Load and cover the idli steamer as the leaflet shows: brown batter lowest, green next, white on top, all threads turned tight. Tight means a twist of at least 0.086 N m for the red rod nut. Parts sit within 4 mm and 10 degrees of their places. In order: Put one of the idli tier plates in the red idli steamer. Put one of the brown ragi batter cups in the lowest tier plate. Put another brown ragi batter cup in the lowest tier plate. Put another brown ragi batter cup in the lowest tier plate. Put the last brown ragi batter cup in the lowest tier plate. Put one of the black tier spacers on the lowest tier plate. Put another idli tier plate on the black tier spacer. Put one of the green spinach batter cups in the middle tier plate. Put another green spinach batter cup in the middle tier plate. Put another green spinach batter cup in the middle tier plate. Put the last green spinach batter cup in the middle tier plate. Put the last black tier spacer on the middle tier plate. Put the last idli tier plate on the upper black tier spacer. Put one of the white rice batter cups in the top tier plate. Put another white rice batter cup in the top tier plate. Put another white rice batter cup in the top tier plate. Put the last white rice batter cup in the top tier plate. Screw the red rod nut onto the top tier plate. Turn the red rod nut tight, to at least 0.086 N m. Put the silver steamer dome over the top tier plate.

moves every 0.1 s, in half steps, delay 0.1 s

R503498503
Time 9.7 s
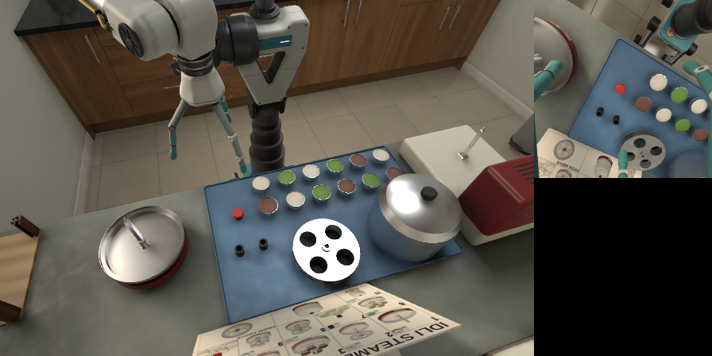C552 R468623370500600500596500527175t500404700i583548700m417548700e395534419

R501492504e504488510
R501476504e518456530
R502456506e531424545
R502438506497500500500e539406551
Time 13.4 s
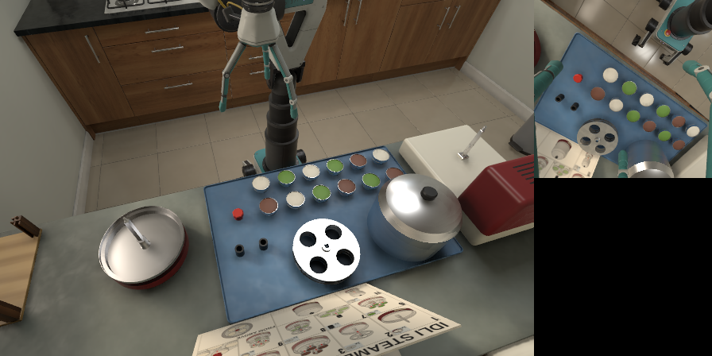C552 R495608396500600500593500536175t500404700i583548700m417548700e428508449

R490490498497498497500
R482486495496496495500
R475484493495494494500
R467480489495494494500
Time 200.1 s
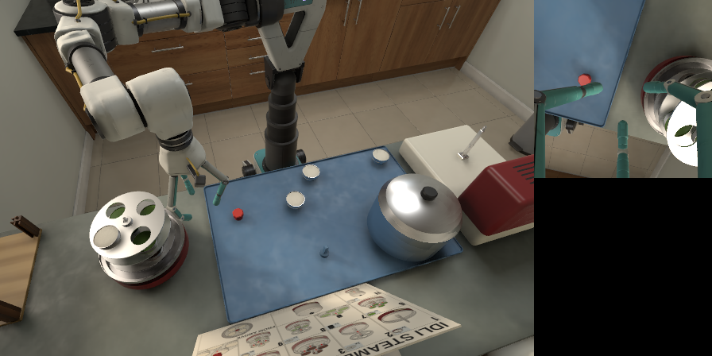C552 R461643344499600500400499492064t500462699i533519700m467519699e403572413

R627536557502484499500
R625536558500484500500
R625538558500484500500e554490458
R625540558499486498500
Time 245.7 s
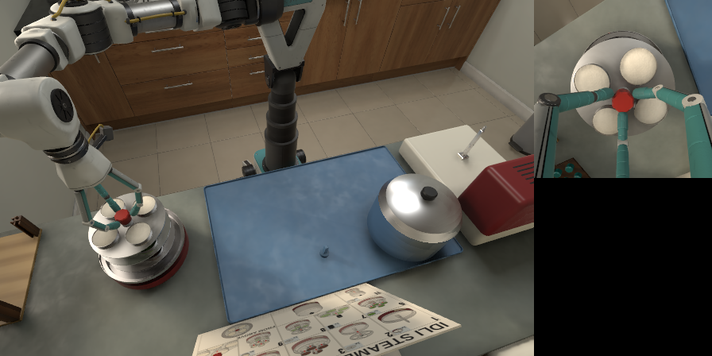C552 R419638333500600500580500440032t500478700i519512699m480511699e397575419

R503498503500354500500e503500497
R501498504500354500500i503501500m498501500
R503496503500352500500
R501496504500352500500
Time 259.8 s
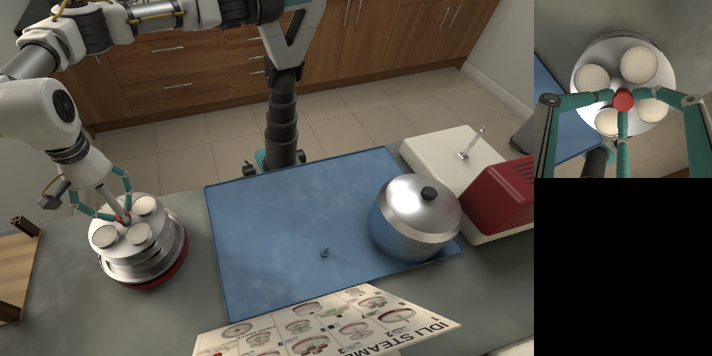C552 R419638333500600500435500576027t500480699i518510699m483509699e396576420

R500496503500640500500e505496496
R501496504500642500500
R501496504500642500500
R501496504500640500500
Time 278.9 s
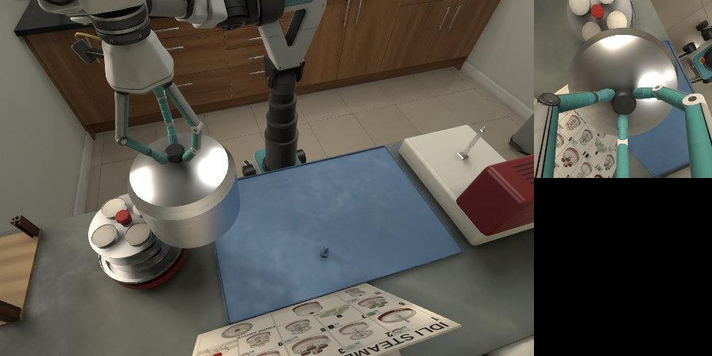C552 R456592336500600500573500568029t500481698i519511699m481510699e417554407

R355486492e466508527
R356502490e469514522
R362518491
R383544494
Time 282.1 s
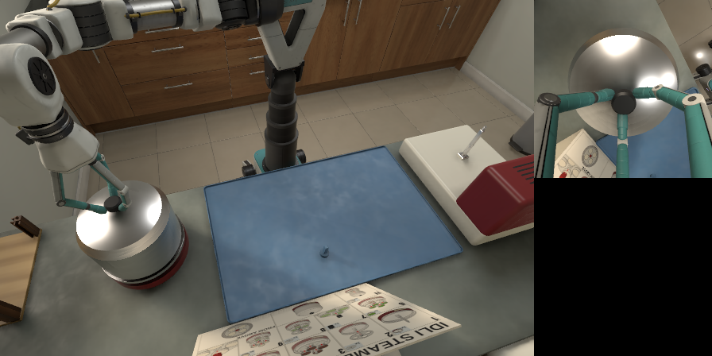C552 R419626332500600500573500568029t500481699i519511699m481510699e398572418

R503506503t500511497i485490494m516492494
R503506503
R501508504
hold
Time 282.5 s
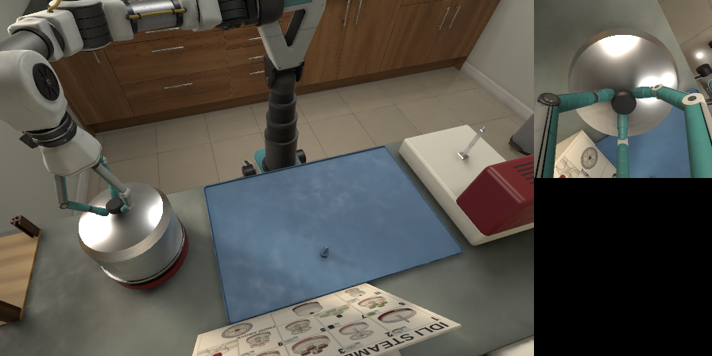C552 R419628332500600500573500568029t500480699i519510699m482510699e398572418

R501500504
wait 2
R501498504t500508498i488494496m511493496
Rt500503499i496498499m504498499
Rt500499500i501500500m499500500
Rt500499500i501500500m499501500
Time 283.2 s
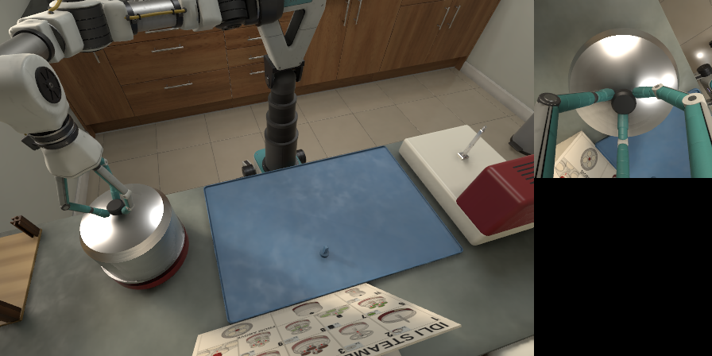C552 R419629332500600500573500568030t500480699i520510699m481511699e398573419

Rt500498500i502501500m499501500
Rt500498500i502501500m498501500
Rt500494500i505503500m495503500
Rt500493500i504503500m495503500
Ri503503500
Rm498501500
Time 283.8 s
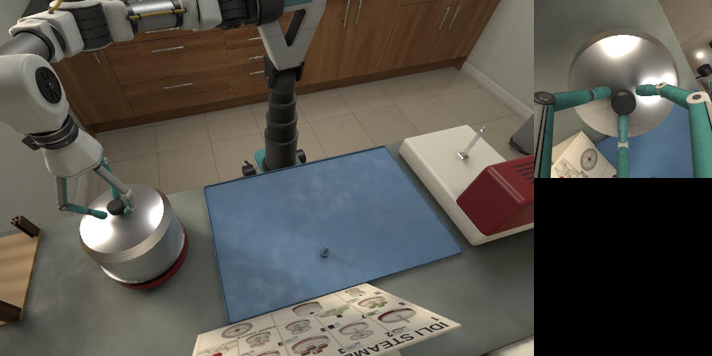C552 R419630332500600500573500568043t500473699i525513699m476514699e398573418

R503494503t500499500
R503484503e504490499
R503468503t500496500i503502500m497502500
R502444506t500491500i508505500m492505500
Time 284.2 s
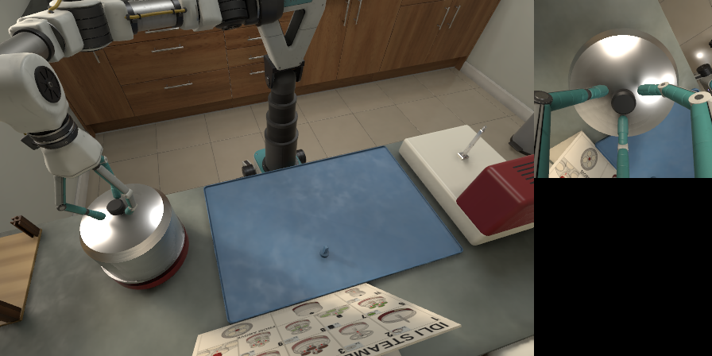C552 R419629332500600500573500568047t500470699i526515699m474515699e398573418

R501422510t500489500i509506500m491505500
R494406529
R488402553
R481418575
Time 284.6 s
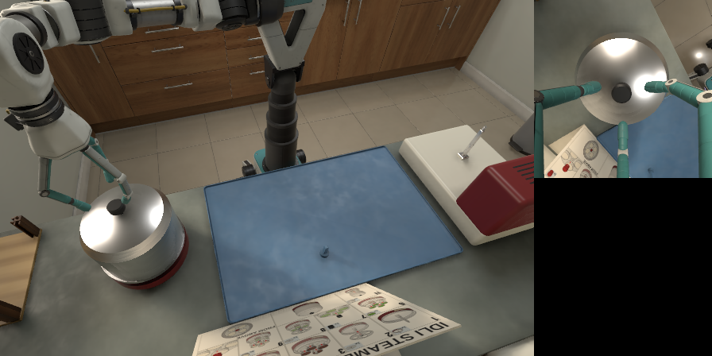C552 R418617334500600500573500568069t500459699i535521699m465520699e399569418

R477440586
R479462577
R485476559
R493486538
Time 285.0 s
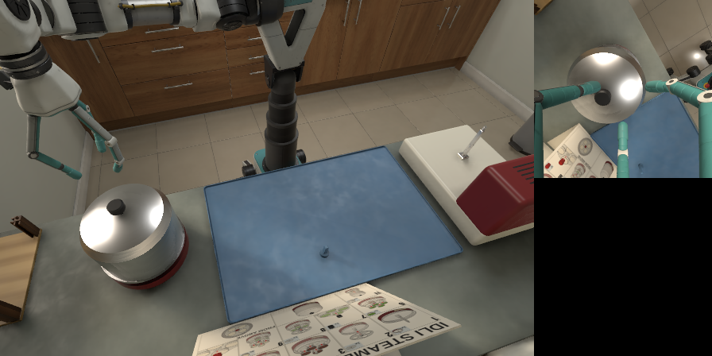C552 R415608346500600499573501568070t500458699i535521699m465520699e393571425

hold
R501494510
hold
hold
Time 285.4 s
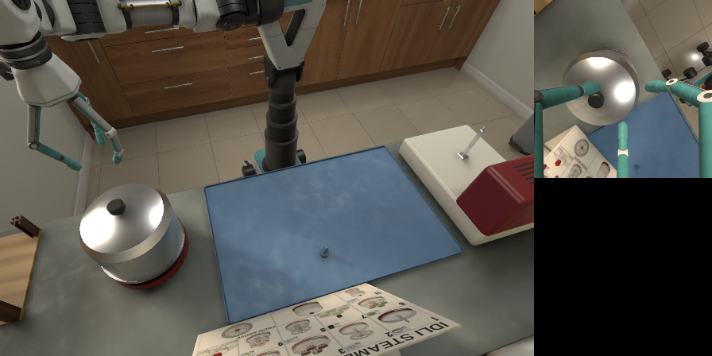C552 R414607349500600500573500568070t500458699i535521699m465520699e392572427

hold
hold
hold
hold
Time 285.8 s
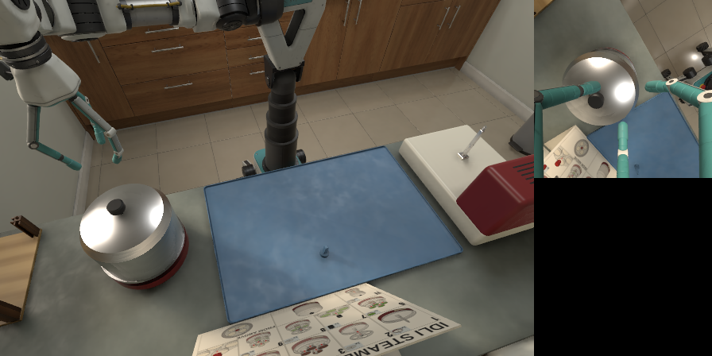C552 R414607349500600500573500568070t500458699i535521699m465520699e392572427

hold
hold
hold
hold
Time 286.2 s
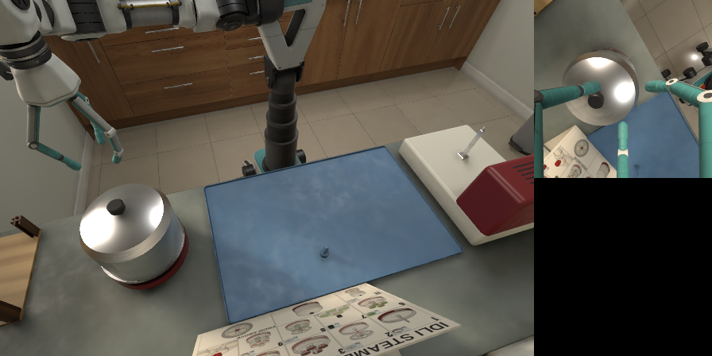C552 R414607349500600500573500568070t500458699i535521699m465520699e392572427

done
